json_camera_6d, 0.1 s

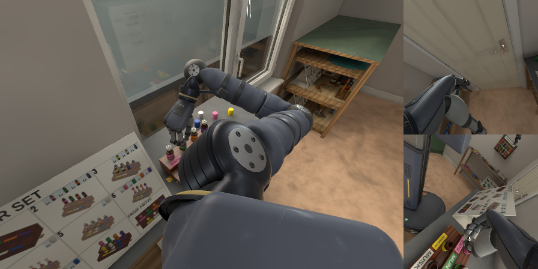R -61 21 587, 0 70 72, -53 60 -59, 10, tips 15 31 124, 25 57 126, 5 56 125, -10 42 56, -22 42 51. L -452 322 -105, 0 69 72, 97 16 -16, 96, tips 15 12 123, 21 -106 124, 4 -106 125, -13 -107 122, -28 -104 102. Base. Head -77 46. Camera 623, 0 -69 -72
{"right": {"position": [-0.061, 0.021, 0.587], "rotation": [0.846, 0.384, -0.370, -0.533, 0.605, -0.592], "gripper": 0.010, "thumb": [0.015, 0.031, 0.124], "index": [0.025, 0.057, 0.126], "middle": [0.005, 0.056, 0.125], "ring": [-0.010, 0.042, 0.056], "little": [-0.022, 0.042, 0.051]}, "left": {"position": [-0.452, 0.322, -0.105], "rotation": [0.223, -0.702, 0.676, 0.975, 0.160, -0.156], "gripper": 0.096, "thumb": [0.015, 0.012, 0.123], "index": [0.021, -0.106, 0.124], "middle": [0.004, -0.106, 0.125], "ring": [-0.013, -0.107, 0.122], "little": [-0.028, -0.104, 0.102]}, "base": [0.000, 0.000, 0.000], "head": [-1.345, 0.804]}

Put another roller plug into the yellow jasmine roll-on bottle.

{"right": {"position": [-0.053, 0.049, 0.618], "rotation": [0.837, 0.397, -0.377, -0.548, 0.603, -0.580], "gripper": 0.000, "thumb": [0.017, 0.050, 0.118], "index": [0.021, 0.044, 0.121], "middle": [0.005, 0.048, 0.120], "ring": [-0.010, 0.042, 0.057], "little": [-0.021, 0.041, 0.051]}, "left": {"position": [-0.452, 0.322, -0.105], "rotation": [0.224, -0.702, 0.676, 0.975, 0.160, -0.156], "gripper": 0.096, "thumb": [0.015, 0.012, 0.123], "index": [0.021, -0.106, 0.124], "middle": [0.004, -0.106, 0.125], "ring": [-0.013, -0.107, 0.122], "little": [-0.028, -0.104, 0.102]}, "base": [0.000, 0.000, 0.000], "head": [-1.344, 0.804]}
